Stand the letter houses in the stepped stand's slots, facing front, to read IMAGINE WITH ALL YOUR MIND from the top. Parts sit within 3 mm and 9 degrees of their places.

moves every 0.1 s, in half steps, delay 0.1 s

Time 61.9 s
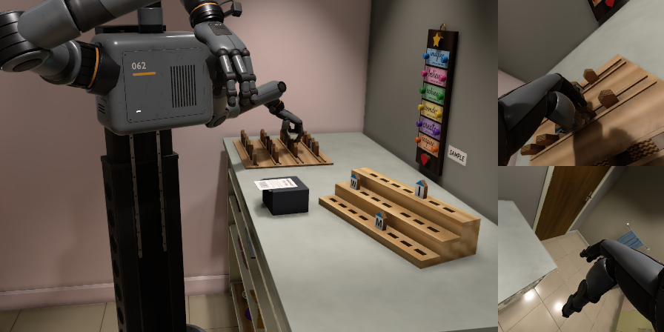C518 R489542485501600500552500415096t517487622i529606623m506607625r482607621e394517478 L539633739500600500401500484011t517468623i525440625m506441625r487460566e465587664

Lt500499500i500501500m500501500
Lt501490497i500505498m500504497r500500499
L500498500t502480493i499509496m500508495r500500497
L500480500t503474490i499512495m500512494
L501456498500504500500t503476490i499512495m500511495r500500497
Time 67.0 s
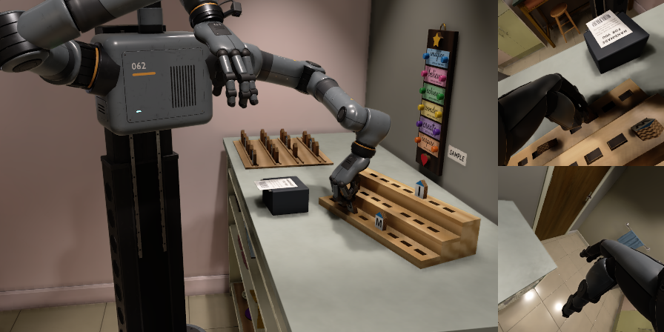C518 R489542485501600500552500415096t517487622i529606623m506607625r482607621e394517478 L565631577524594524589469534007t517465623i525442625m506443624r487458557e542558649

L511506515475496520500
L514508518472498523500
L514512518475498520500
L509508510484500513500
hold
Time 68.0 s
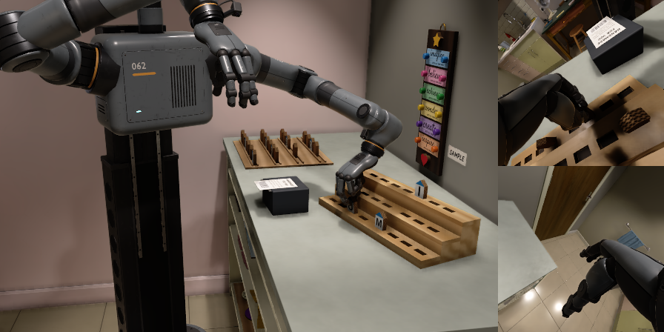C518 R490542485501600500552500415096t517487622i529606623m506607625r482607621e394517478 L567633580507600503591492540008t517466623i525441625m506442625r486457557e538561653

Lt500501500r500501500
Lt500501500i500498500m500498500
Lt500502500i500498500m500498500
Lt500503500i500496500m500496500
hold
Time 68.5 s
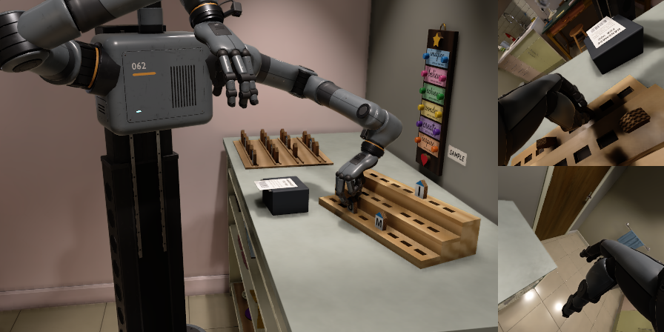C518 R490542485501600500552500415096t517487622i529606623m506607625r482607621e394517478 L567633580507600503591492540015t517469623i525438625m506438625r487458557e538561653

Lt500501500m500497500r500501504
Lr500501505
Lr500501505
Lr500501506
hold
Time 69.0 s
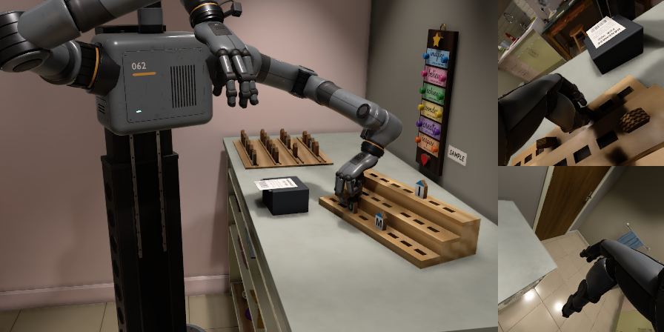C518 R490542485501600500552500415096t517487622i529606623m506607625r482607621e394517478 L567633580507600504591492540018t517470623i525436625m506436625r487460563e538561653

L498498499t500501501r500500504
L498494499
L498484499499500502500
L500474500499500504500
L502462501497500507500
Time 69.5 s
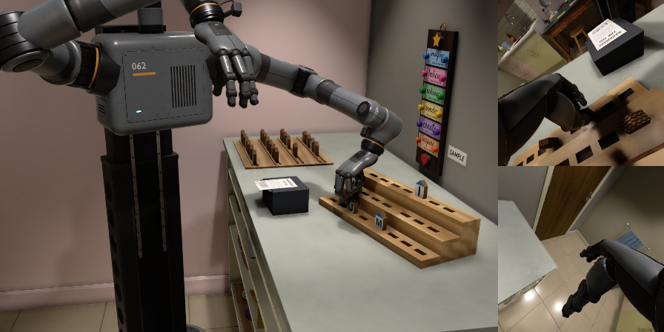C518 R490542485501600500552500415096t517487622i529606623m506607625r482607621e394517478 L567630580506600503591493540019t516471624i525436625m506436625r487460566e538560654

L502450507493496512500t500501500i500498500m500499500
L499442530495480509500
L497440557499462504500
L494452588499448502500
L493466611499442502500
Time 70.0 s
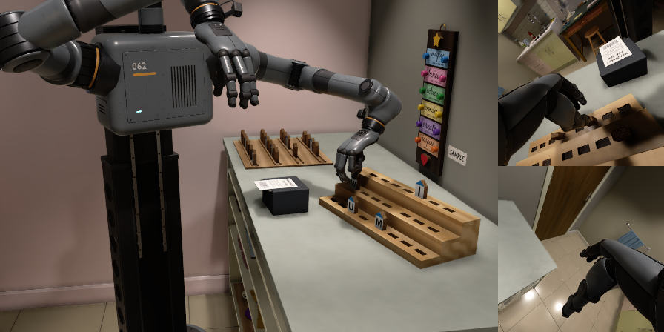C518 R490542485500600500552500415096t517487622i529606623m506607625r482607621e394517478 L567615590500600499579500561021t516472624i525434625m506435625r487460566e528557666

L495476623500440500500
L496484625502440501500e374542554
L496492625502440501500e373568528
L494498624502438501500e382564512
L494500624502440501500e396554498
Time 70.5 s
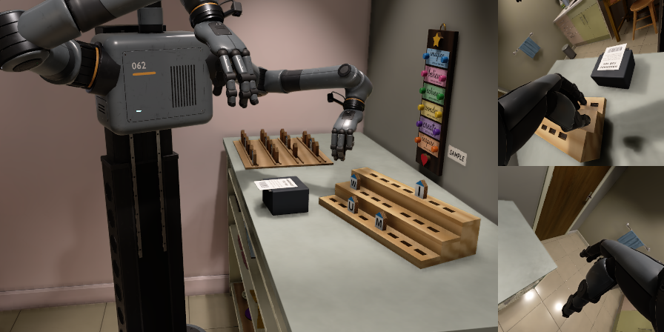C518 R490542485500600500552500415096t517487622i529606623m506607625r482607621e394517478 L565611624501600499534500594021t516472624i525434625m506435625r487460566e495568678

L494502624501440503500e409540492
L494504624501440503500e422538485
L494506624502440501500e434530483
L493508622500442500500e445526481
L495508623500440500500e459528478
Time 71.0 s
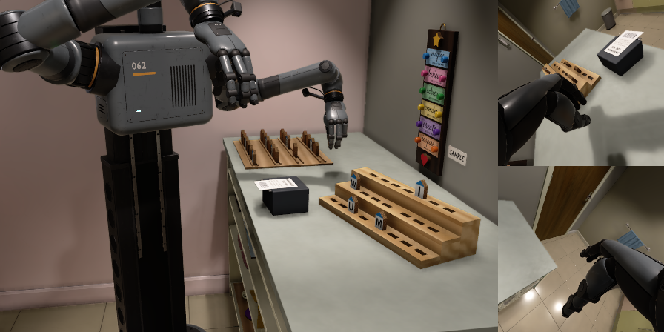C518 R490542485501600500552500415096t517487622i529606623m506607625r482607621e394517478 L564612657500600499479501598021t516472624i525434625m506435625r487460566e475577674

L493508622502440501500e468520483
L493510622502442501500
L495510623502442501500e483506493
L497512623500440500500e499518487
L498514621501440498500e504514491
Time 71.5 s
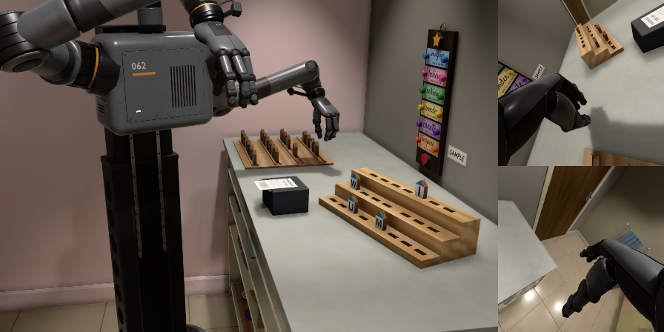C518 R489542485501600500552500415096t517487622i529606623m506607625r482607621e394517478 L562614690500600499431500572021t516472624i525434625m506435625r487460566e470581671

L496514621503440499500e504502500
L496514621502440501500
L498516621502440501500
L498516621503442499500
L498518620503442499500
